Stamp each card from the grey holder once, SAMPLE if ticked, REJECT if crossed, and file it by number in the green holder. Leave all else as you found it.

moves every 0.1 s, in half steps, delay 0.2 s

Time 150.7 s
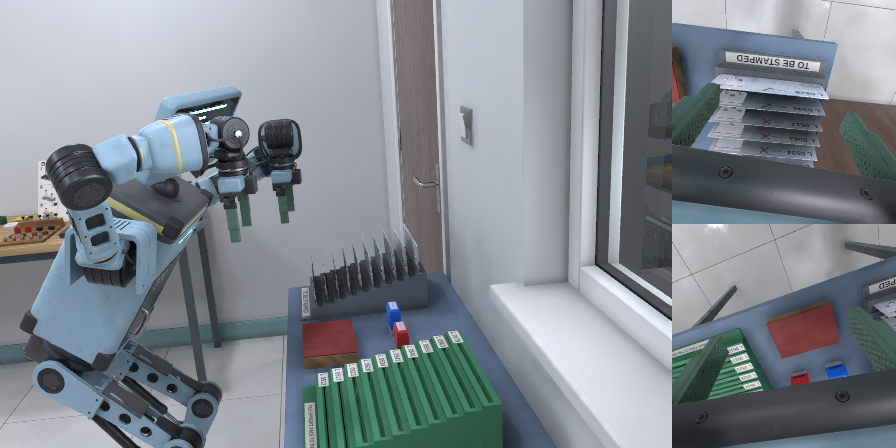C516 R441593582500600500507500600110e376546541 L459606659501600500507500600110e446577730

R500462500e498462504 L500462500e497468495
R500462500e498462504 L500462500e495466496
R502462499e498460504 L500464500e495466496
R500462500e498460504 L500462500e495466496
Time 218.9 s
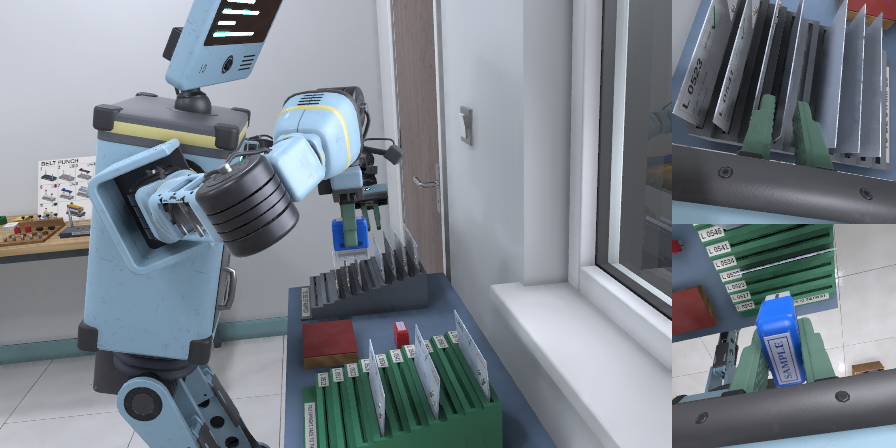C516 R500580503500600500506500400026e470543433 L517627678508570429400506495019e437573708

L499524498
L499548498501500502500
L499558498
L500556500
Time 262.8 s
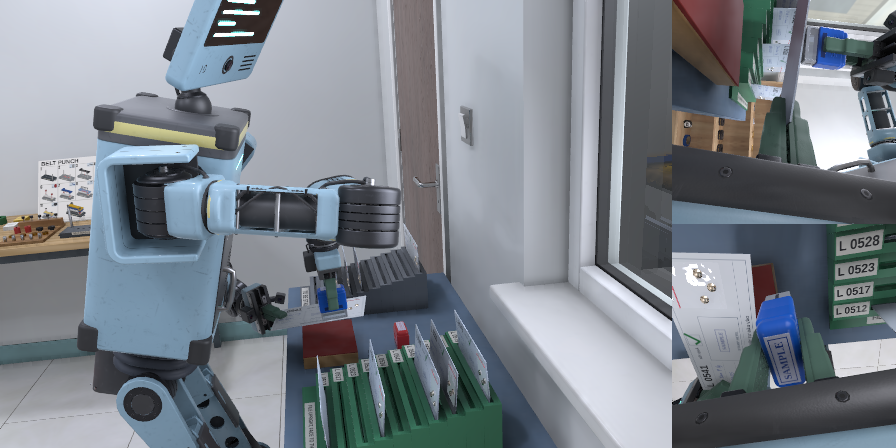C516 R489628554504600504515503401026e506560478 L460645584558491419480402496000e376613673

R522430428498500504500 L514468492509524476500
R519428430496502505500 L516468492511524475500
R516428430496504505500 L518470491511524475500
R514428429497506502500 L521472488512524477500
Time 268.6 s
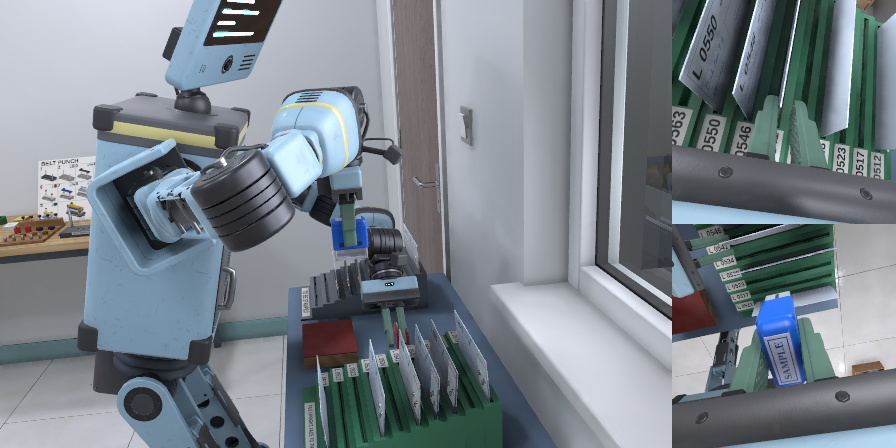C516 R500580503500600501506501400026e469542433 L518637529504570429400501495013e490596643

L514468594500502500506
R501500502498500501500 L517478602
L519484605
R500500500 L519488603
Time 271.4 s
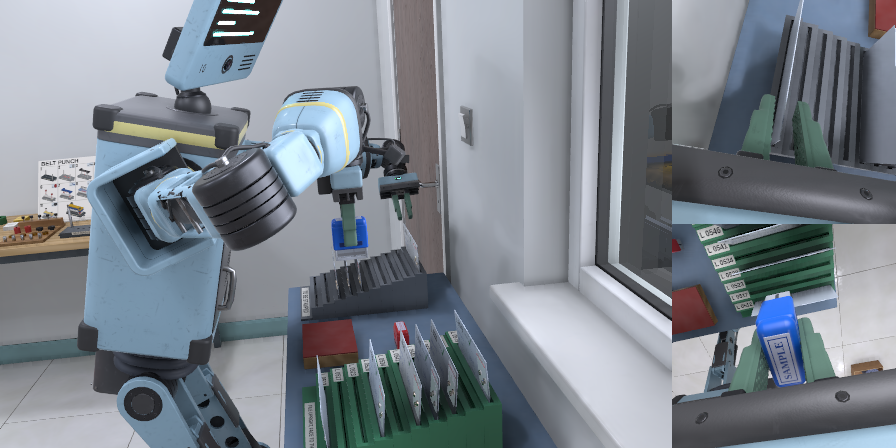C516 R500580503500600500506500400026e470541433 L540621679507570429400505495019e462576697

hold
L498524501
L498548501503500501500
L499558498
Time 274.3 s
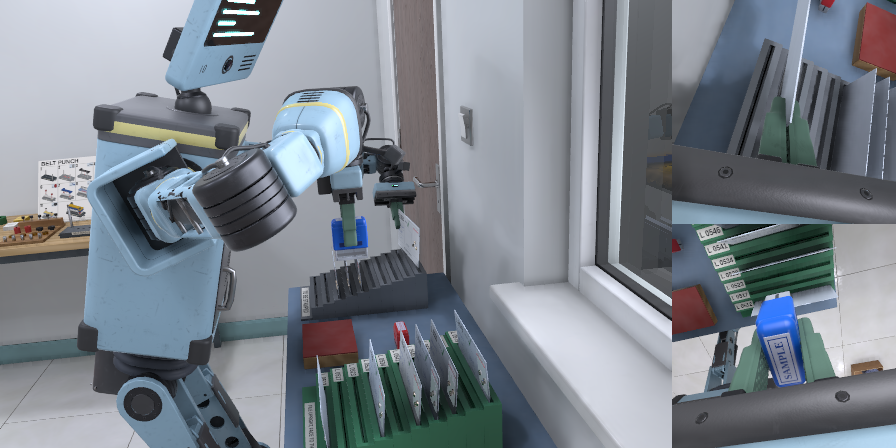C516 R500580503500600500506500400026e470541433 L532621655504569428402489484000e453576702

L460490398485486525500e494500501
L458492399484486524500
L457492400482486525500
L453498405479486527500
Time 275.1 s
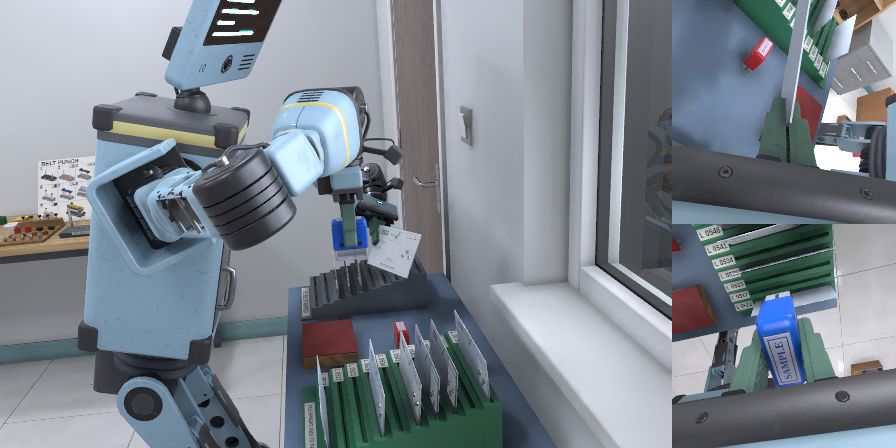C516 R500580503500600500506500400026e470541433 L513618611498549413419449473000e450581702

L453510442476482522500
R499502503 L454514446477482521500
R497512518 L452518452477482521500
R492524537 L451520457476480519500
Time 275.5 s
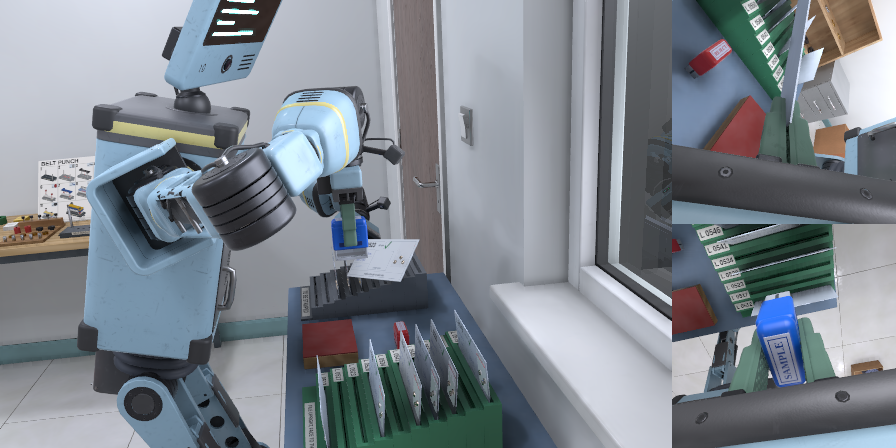C516 R500580503500600500506500400026e470541433 L503620597504532405434430474000e445587701

R490540557500498500500 L453520465476478519500
R490554569500496500500 L452522470476478519500
R492564572500494500500e559504549 L452526475478476518500
R494568571500494500500 L454526478480476517500
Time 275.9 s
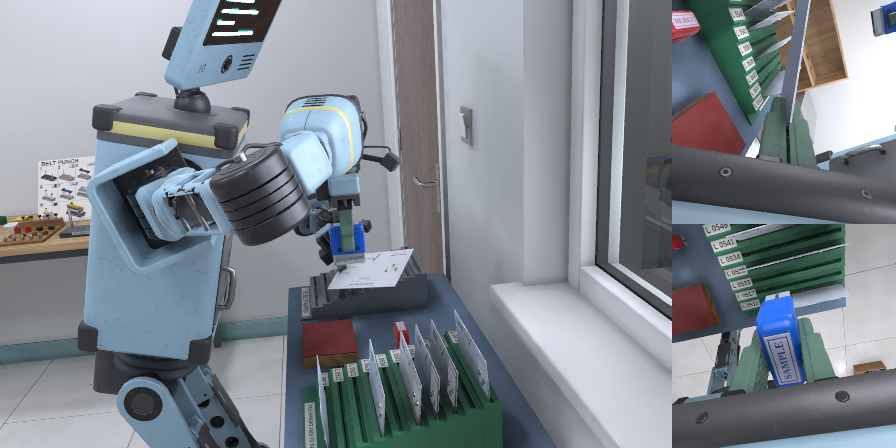C516 R498587512500600499507499400026e479542440 L492624588516516403449417478000e435596700

R491570571502494499500 L452528482480476517500
R490572569502494499500 L451532485481474518500
R487572568502494499500 L450534490481474518500
R485574569503494498500 L450536495482472517500
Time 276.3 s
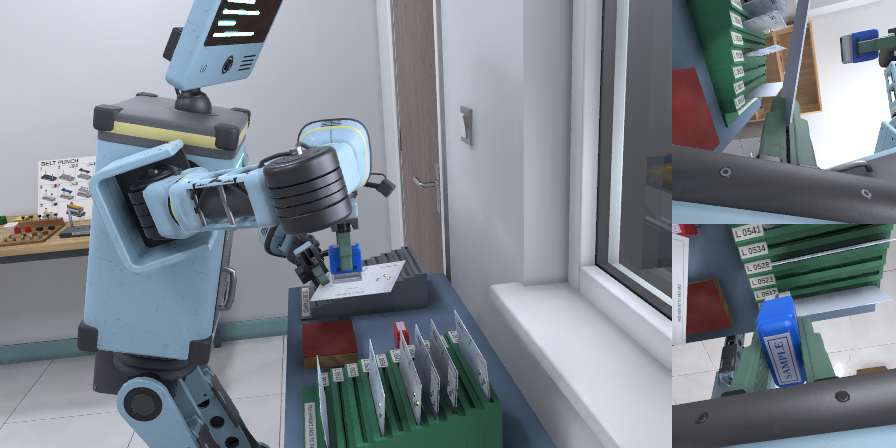C516 R496602528500600499511499401026e492546453 L482631583532504405465408484000e417608694

R484572570502496496500e546534573 L451538496482472517500
R481568570502498496500e542534578 L451540499484472516500
R478566572e535540582 L450546502485470518500
R474564574e529544583 L451548504488470519500
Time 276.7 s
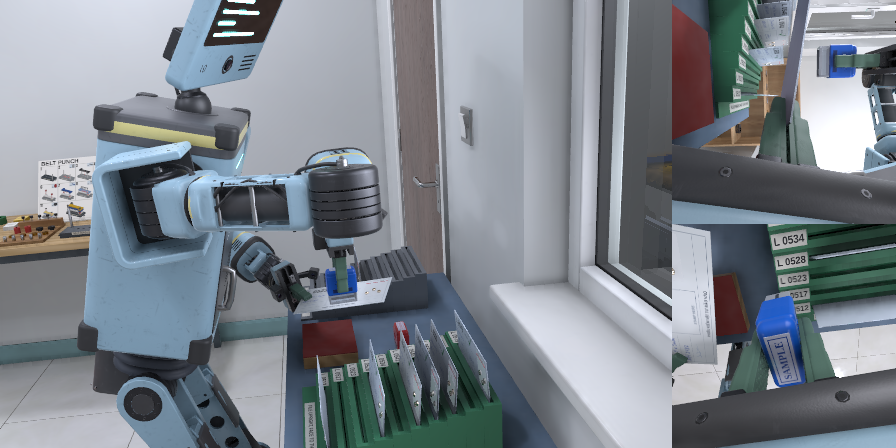C516 R493619544502600501515500401026e503554469 L472638582552497414480402492000e390615681

R472562575502502499500e524546588 L454552504488472519500
R471562576e518550589 L459556506491474517500
R469556577502504499500e510548592 L473552505494482510500
R470552578500508500500 L483546503497490507500
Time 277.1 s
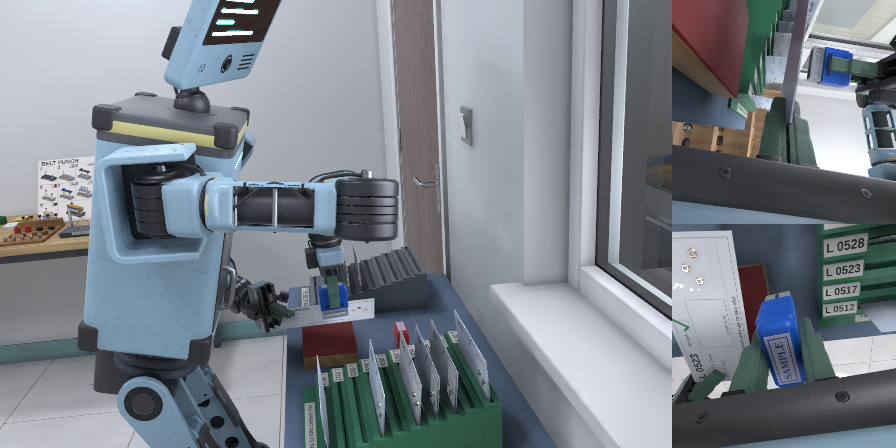C516 R487633560503600501515501401026e508565489 L461650583570498428496400498000e368613664

R472552577498508504500 L492542502498496504500
R477544570498508504500 L498530501
R481536551498508501500 L502516499
R489528532498506501500 L502504499
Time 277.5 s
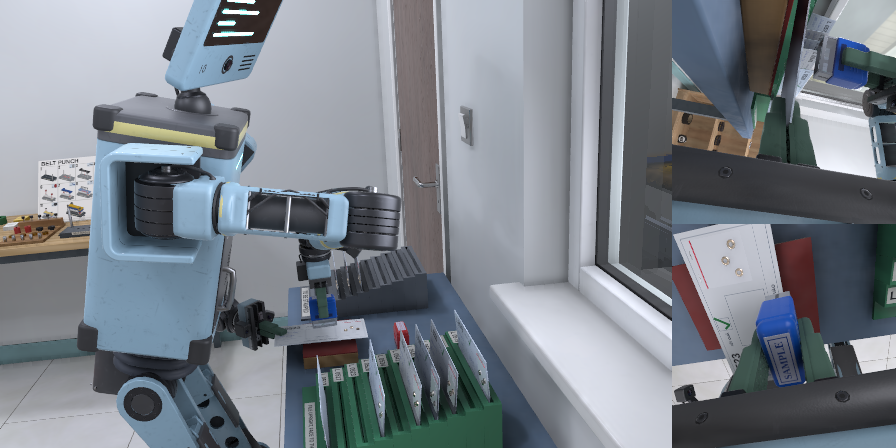C516 R480645577501600500510500400026e508574508 L458659584575499433500400501000e366615658

R495514515
hold
hold
R502500499
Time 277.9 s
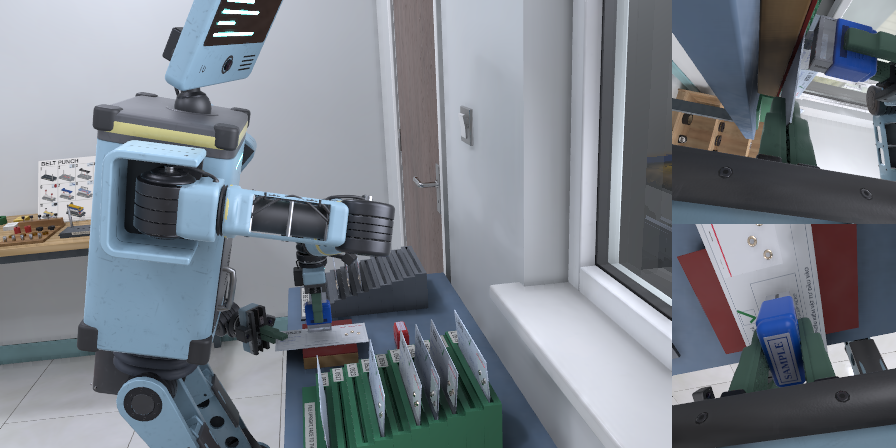C516 R478649583501600499506499400026e506577514 L459660584575499433500400501000e367615658

hold
hold
hold
R502500499
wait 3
R500516504
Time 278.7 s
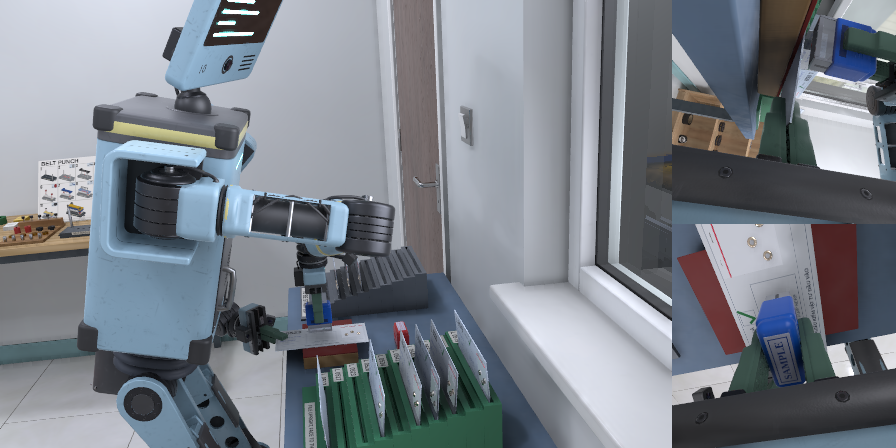C516 R478650583501600499506499400026e506577513 L459660584574499433500400501000e367615658

R502532508
R501536506
R498532501
R500532500
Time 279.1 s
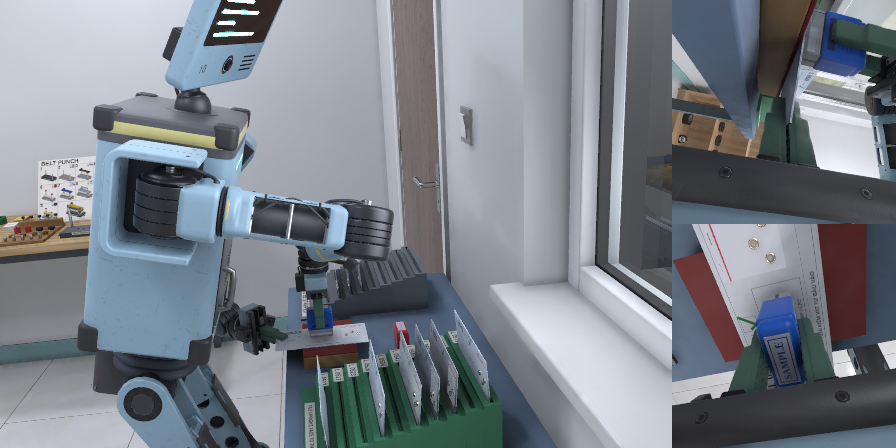C516 R478655584501600499506499400026e505580514 L459660584574499433500400501000e367615658

R500532500
R500522500
hold
hold
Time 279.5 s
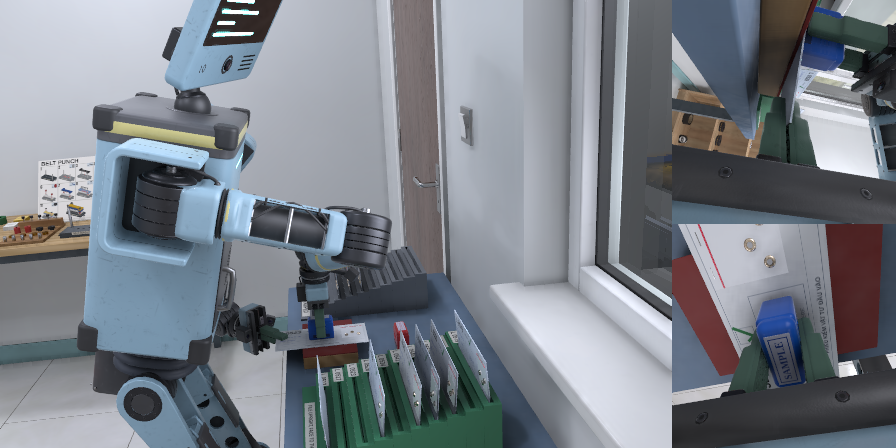C516 R478659584501600499506499400026e505583515 L459660584574499433500400501000e367615658

R499490498
R499468498
R501456495502498499500
R503452486 L500498500
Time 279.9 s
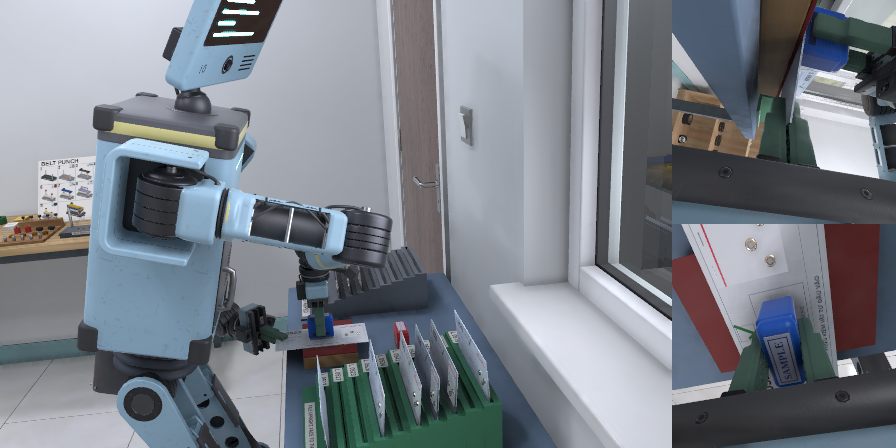C516 R478656584501600499506499400026e505581514 L459660584574499433500400501000e367615658

R512448462502496496500 L500484500
R521446438504492495500e515450431 L500468500501502497500
R527446424504492495500 L497460499502510492500
R529444420503492498500 L497460499503516486500e523492547
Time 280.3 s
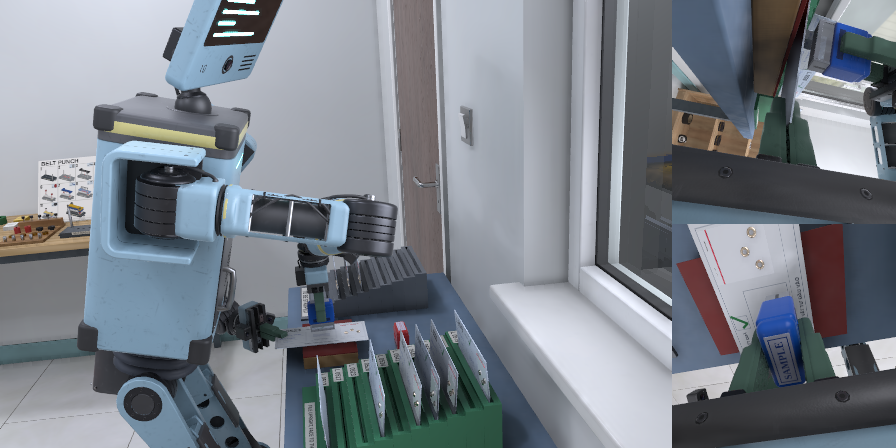C516 R481645576503600502510502401026e508573505 L458657584574499433499400500000e366614660

R530442422502492499500 L497462499507520480500e538498552
R529438424500494500500 L499462498506524475500e543500553
R528438425 L500464496508526474500
R528434425499498503500 L500466493508526474500
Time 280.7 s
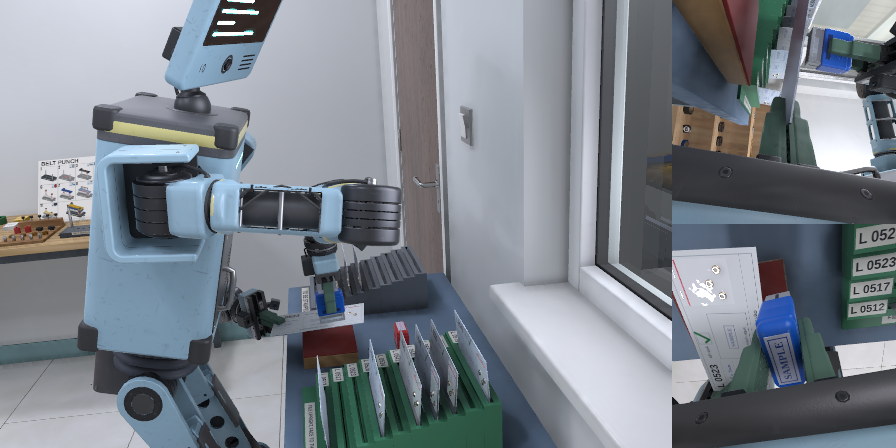C516 R488632559504600504515503401026e507562483 L458648584563493423485401497000e373613671

R525430425498500504500 L501468495509526476500
R522430428 L503470493509526476500
R521430429497502502500 L506472490511526475500
R518428429496504505500 L507476489511524475500
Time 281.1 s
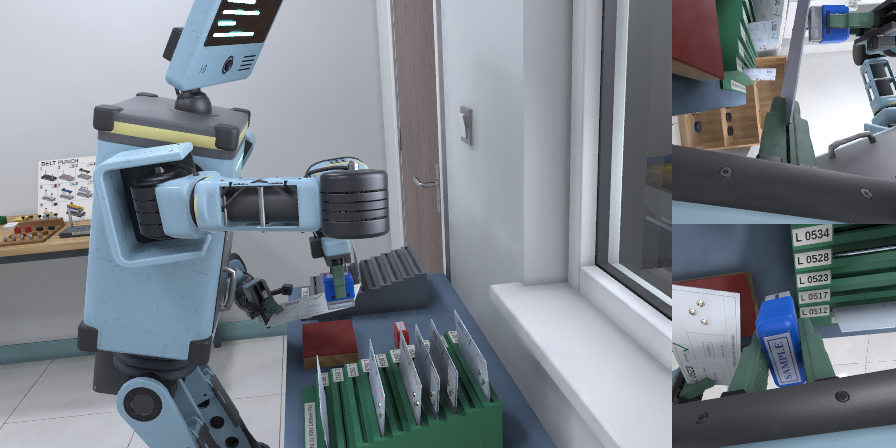C516 R493616542503600504516503401026e500552464 L458641582544488411466406495000e385612680

R514426429498506504500e448462436 L507476489511524475500
R511426428497506502500e444462438 L508478486512524477500
R509426429497506502500e443468443 L513478483513522476500
R508430428498506501500 L515480482513522476500
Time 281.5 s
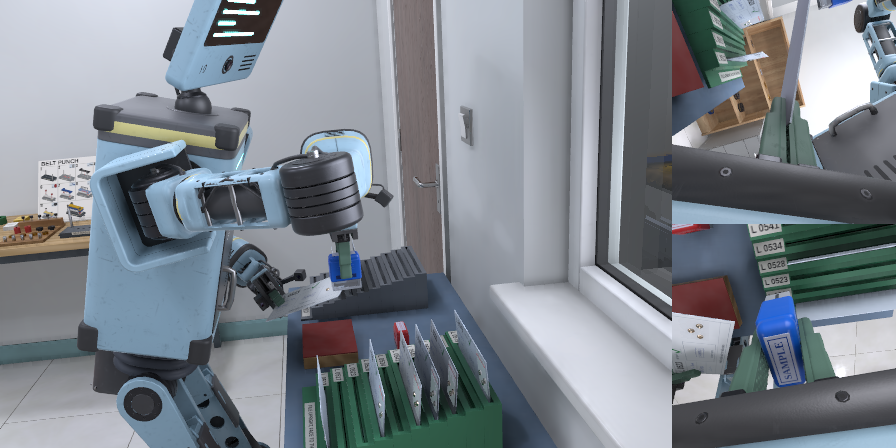C516 R496600526500600501512501401026e488543448 L460636579525490404447415495000e399612687

R509432425500506500500 L515480479515522475500
R510438424498506501500 L518482475515522475500
R511450433497504499500 L521484473515520475500
R510466447 L525484471516520476500
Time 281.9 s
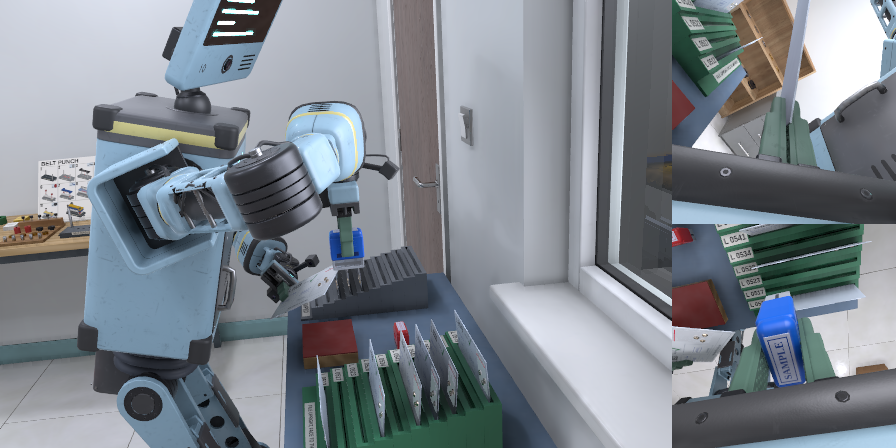C516 R498584510500600501507501400026e474541436 L463631575507498400431428497000e415612690

R508482470500502500500 L527486467518518475500
L528488465520516474500
L531490458520516474500
L533490454520516474500
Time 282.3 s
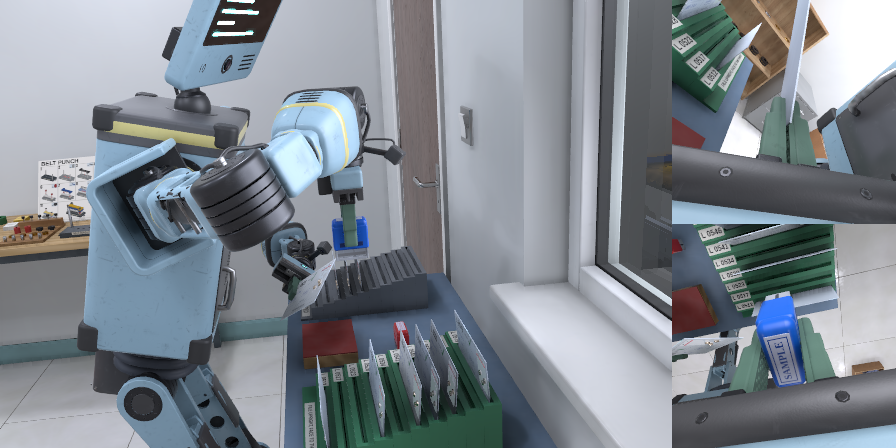C516 R500580502500600501506501400026e469541433 L468629567494512401418443498000e434612689

L538494450522514475500
L540496446524510474500
L541498443524508474500
L543502439524508474500
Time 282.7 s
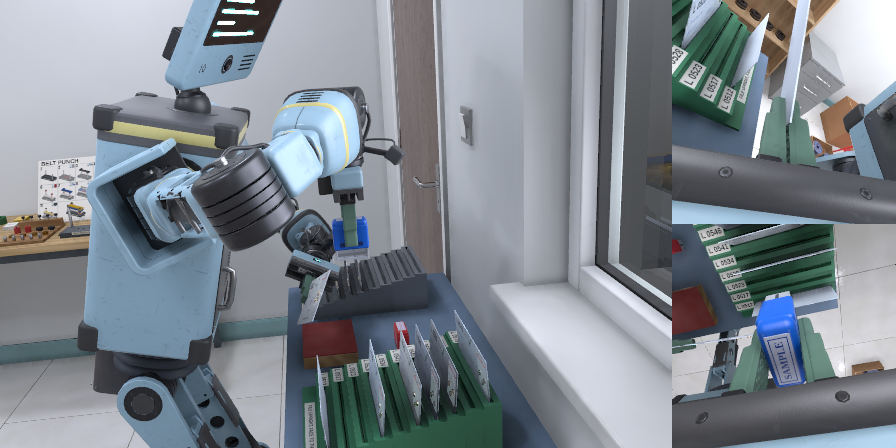C516 R500580503500600501506501400026e469541433 L476627556488530405408460499000e455610681

L543506432524506474500
L545510427525504476500
L545516424527502475500
L545522424527500475500
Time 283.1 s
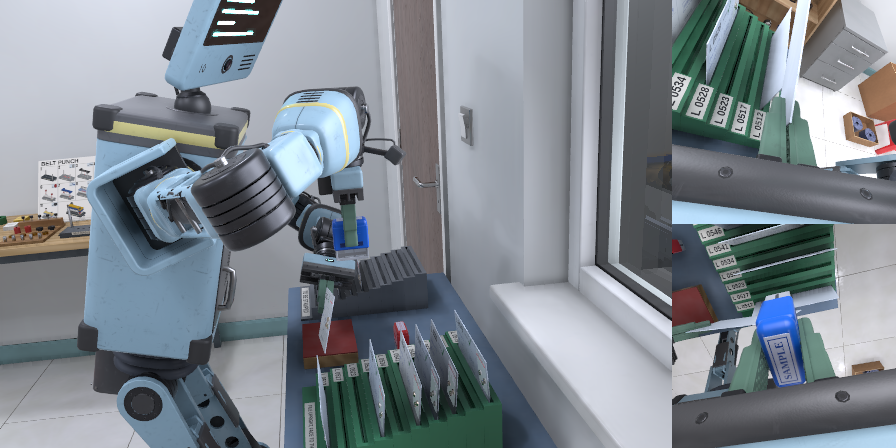C516 R500580503500600501506501400026e469541433 L486629541491549414402479498000e472609664

L540532427523498477500
L532540437519498482500
L518542456513498487500
L510540478507498491500
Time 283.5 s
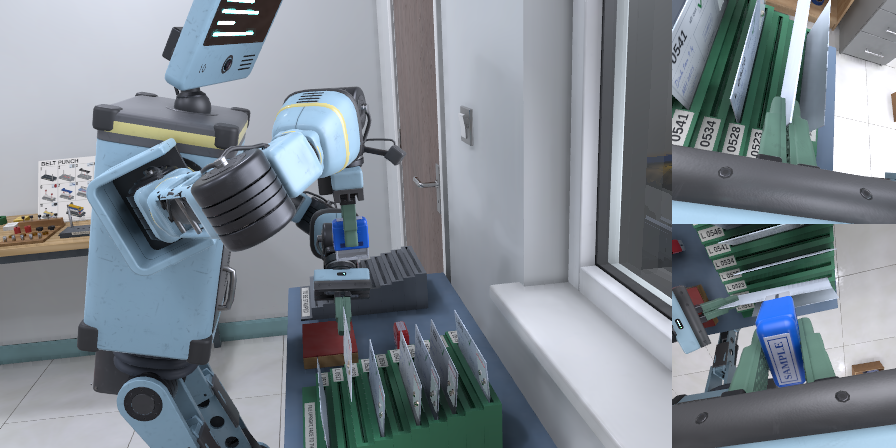C516 R500580503500600501506501400026e469541433 L494635525501565424400497496000e482609643

L503526493
hold
hold
L500500500
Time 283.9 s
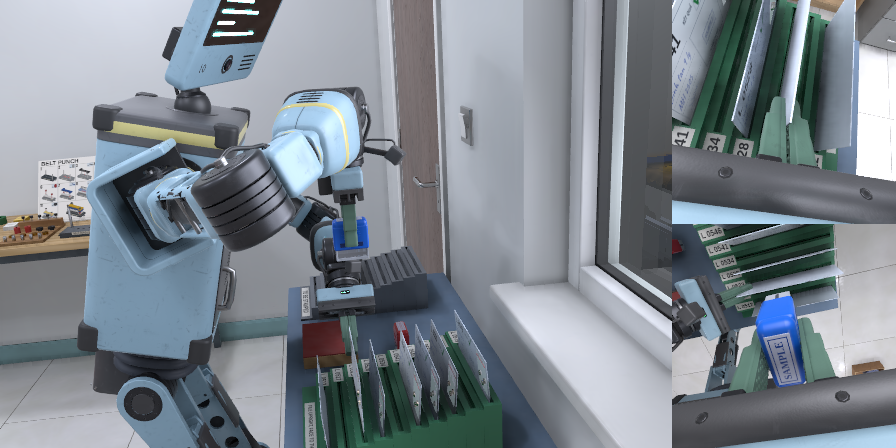C516 R500580503500600501506501400026e469541433 L496641522504567426400501495000e481611640

hold
L500504500
L500510500
L501516502
L499518503
L500516504
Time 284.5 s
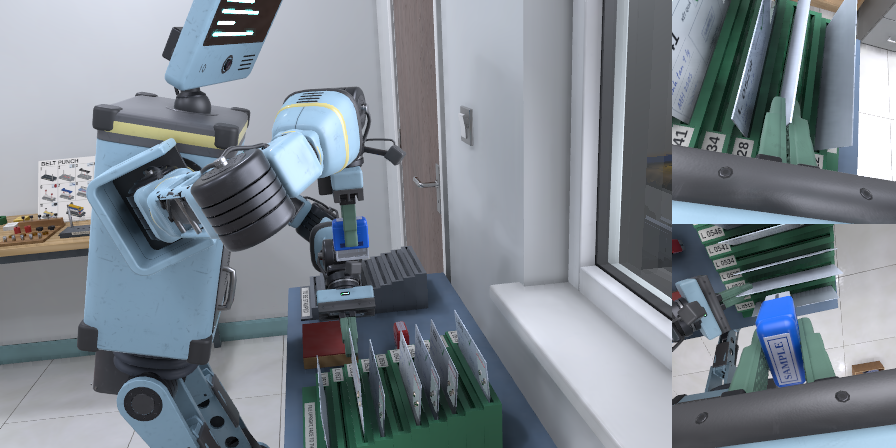C516 R500580503500600501506501400026e469541433 L496642522504567426400500495000e480611640

L500512504502500499500
L498510501504500500500e507494496
L498512497505500501500
L500514496505500501500
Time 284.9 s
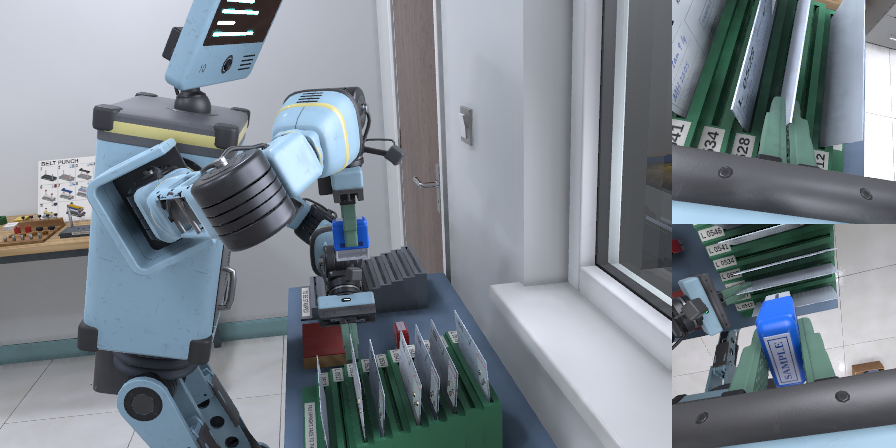C516 R500580503500600501506501400026e469541433 L496646523504568427400501495000e480612640

L501518497505500501500
L501514497
L499510498
L500506500
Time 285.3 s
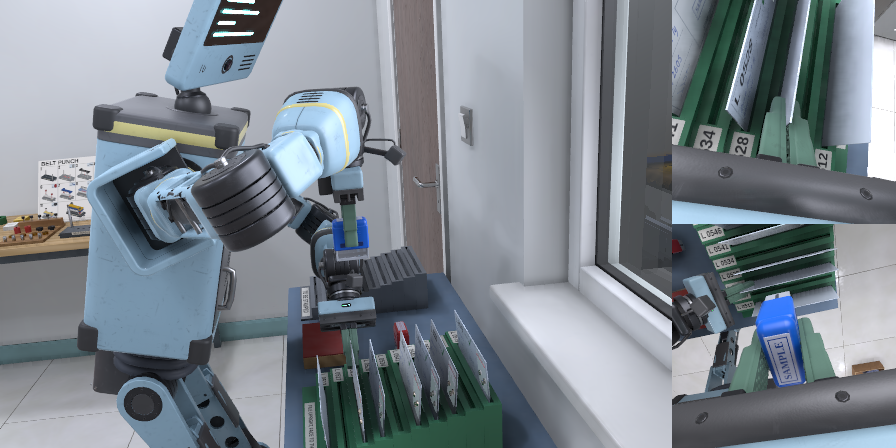C516 R500580503500600501506501400026e469541433 L496649523504571429400500495000e481612638

hold
hold
L500502500500500500512
hold
hold
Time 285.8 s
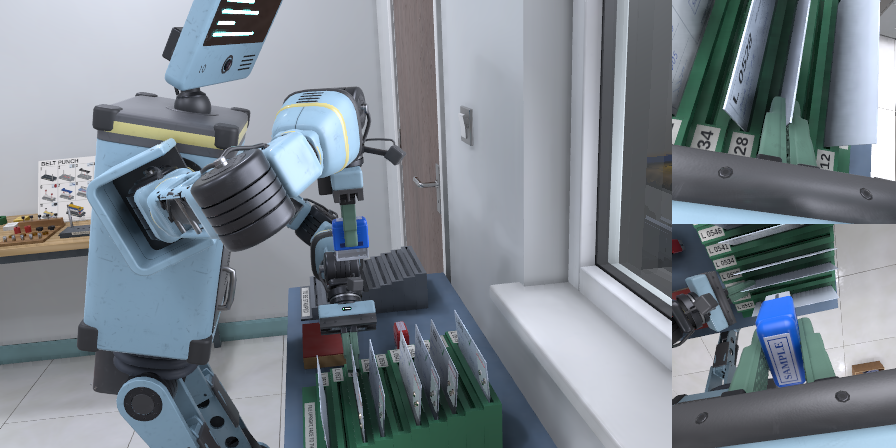C516 R500580503500600501506501400026e469541433 L496650522504571429400500495000e480612638

hold
L500488507
L498472520
L500454535
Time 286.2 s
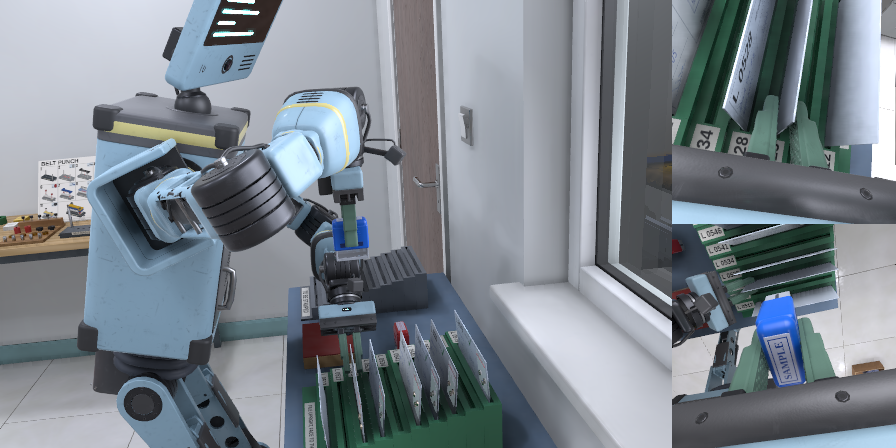C516 R500580503500600501506501400026e469542433 L496650522504571429400500495013e480612638

L500442547501500502500
R502504511 L501440556500498507500
R507514531499504498500 L503444563495496515500
R513530553499510498500e543488533 L510452575489494521506
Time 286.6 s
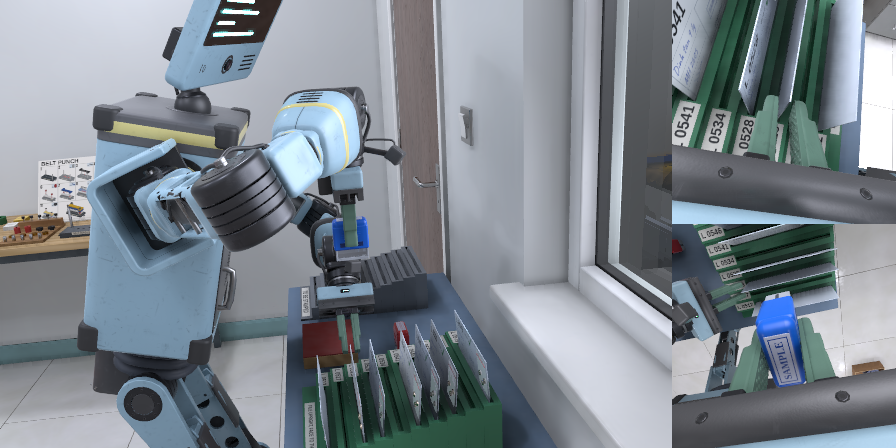C516 R500580503500600501506501400026e470541433 L496639531503571429400499495013e482607648

R520546569500518496500 L521458585482496525500
R524556579500528493500 L530466589478498522500
R523564582503534493500 L535476591476498519500
R522564580504536495500 L536480592476500514500
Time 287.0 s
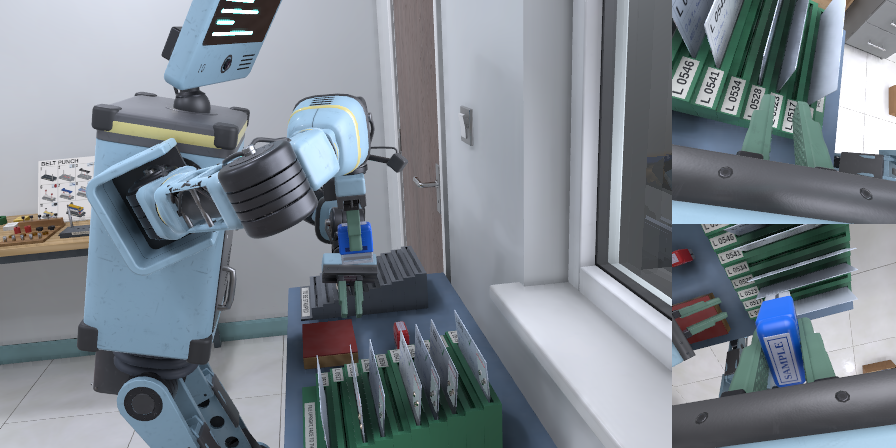C516 R503588515503600500495500400026e482540443 L499629548495563423402483492019e477602667

R519564579502538496500e561510571 L535486593477502512500
R518560580502538496500 L533490594477502509500
R517558579502538496500 L530494596479502503500
R514558578503538498500 L524496600481502500500
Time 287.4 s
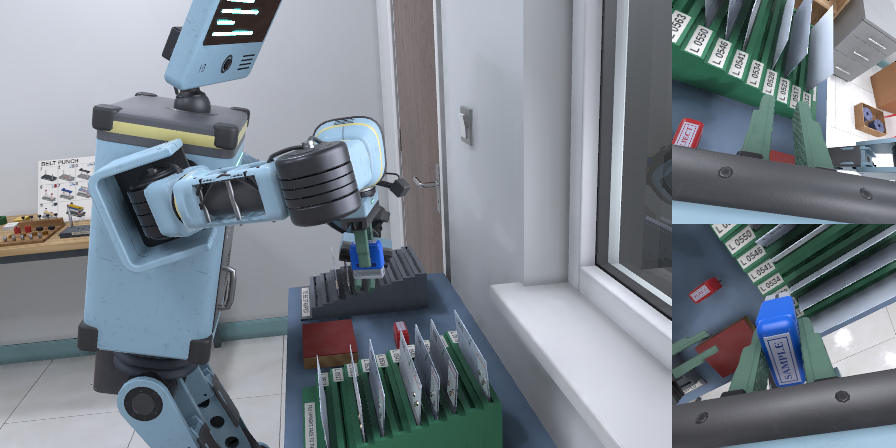C516 R508602533506600500468502405026e496543458 L507625569489548413404472496019e465601681

R514556578503538501500 L518498601486502497500
R513554581504538502500 L512500602490504494500
R512554579504538502500e529528580 L506502604493504492500
R512554579504538502500 L499504603498502492500
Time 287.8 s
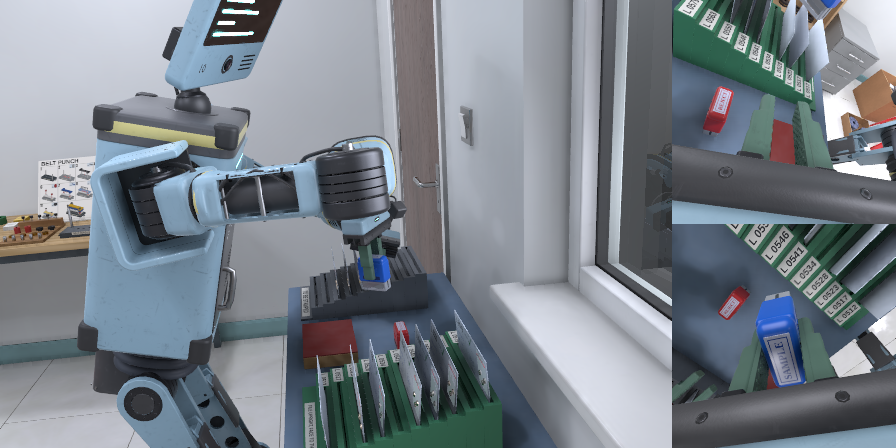C516 R511615551507600499442504419026e505550476 L512624591489536408404472501019e455600689

R512552579504538502500 L492504603501500490500
R512554579504538502500 L486506601506500490500
R514554578502538503500 L480506603509502488500
R513554576502538503500 L474506601511502487500
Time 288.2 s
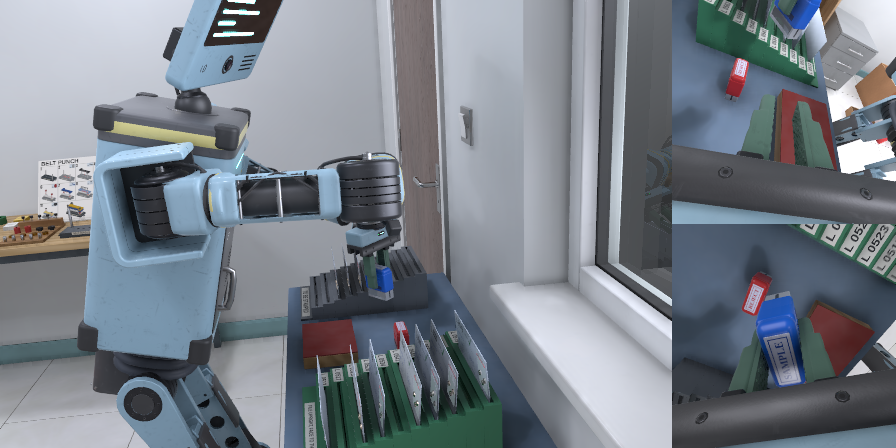C516 R513627568505600500421504439026e509558494 L511625614491536407402479502019e445594698

R515556575502538503500 L469508600513500487500
R516558574502536503500e490540581 L465508598517498490500
R518562573502538503500e484540582 L462506597521498488500
R518562566502536503500 L458508597522498487500
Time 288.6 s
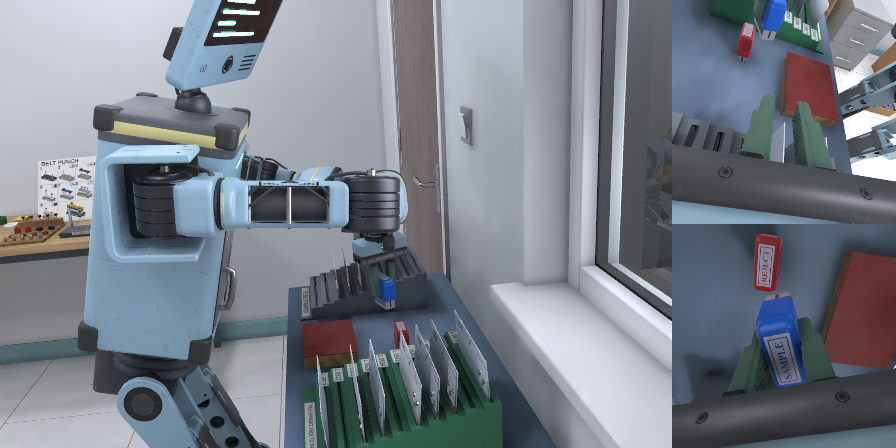C516 R516640586502600500406502465026e508568512 L505626637494545411401489500019e433583706

R518564554501530502500 L455510597523498488500
R515558537500522500500 L451512594523498488500
R509548518500512500500 L450514592523498488500
R506538506 L457518579521496492500
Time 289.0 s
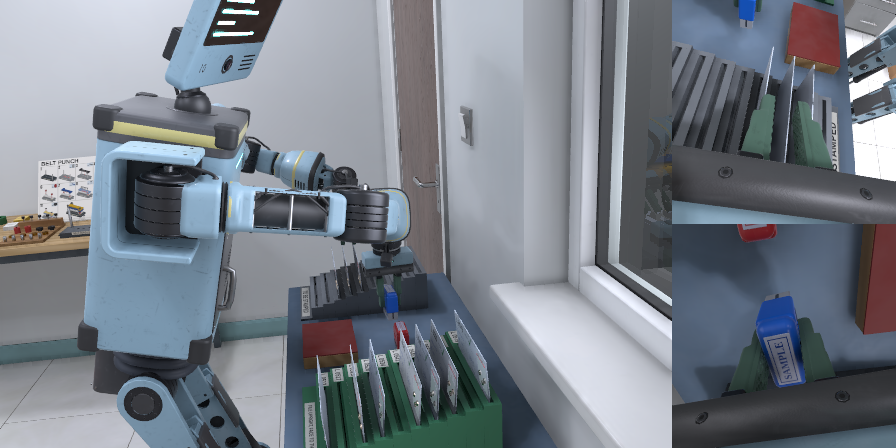C516 R520654599500600500401500489026e503578527 L496628659502560420400499497019e422565711

R503532501 L469520561516498495500
R500524500500500500529 L481518539510500497500
L494508517
R500502500
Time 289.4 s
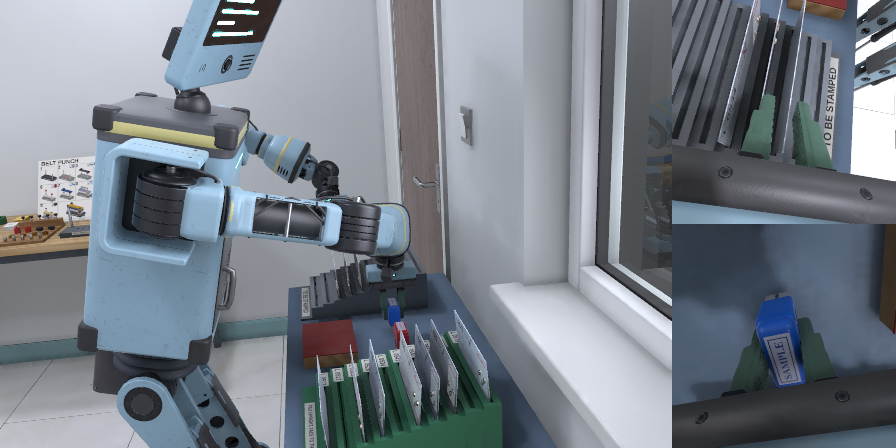C516 R521662601500600500400500492026e501582530 L488632675507570429400505495019e418553712

hold
hold
hold
hold
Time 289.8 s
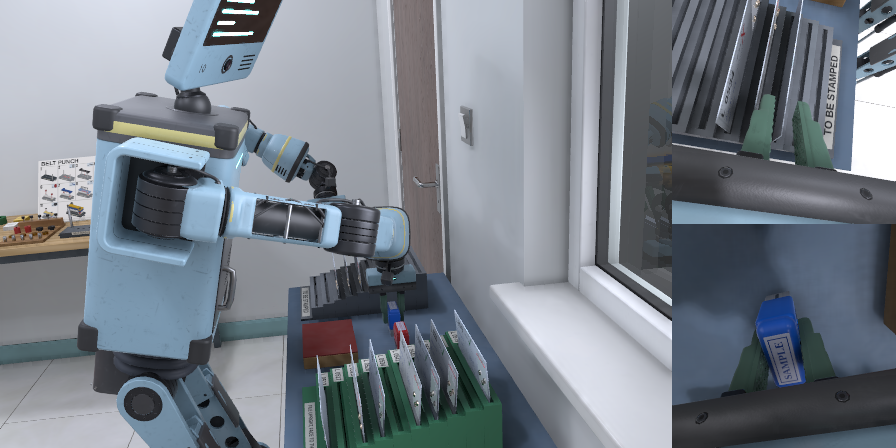C516 R521662601500600500400500493031e501582530 L487633676507571429400506495019e418553712

hold
R500486500
R500462500
R501442497e517462485
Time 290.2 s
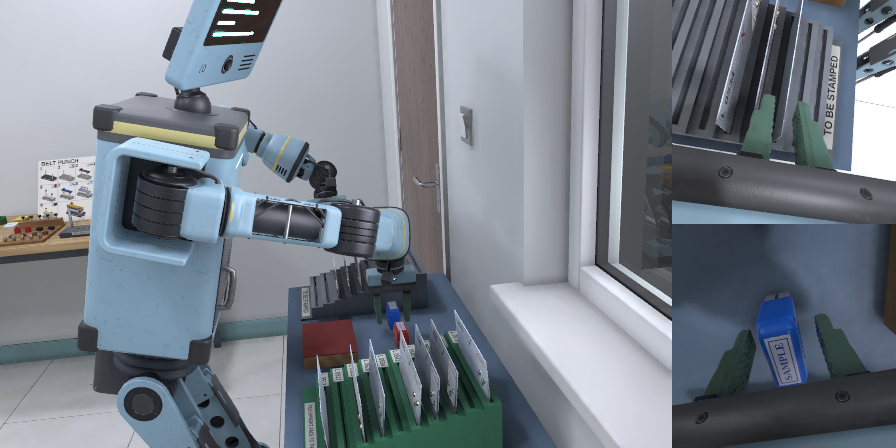C516 R521662601500600500400500492055e501582530 L487633676507570429400505495019e418553712

R500432493e519456482
R502444468e520464460
R505470434e522476428
R507486407500502500500e523482405
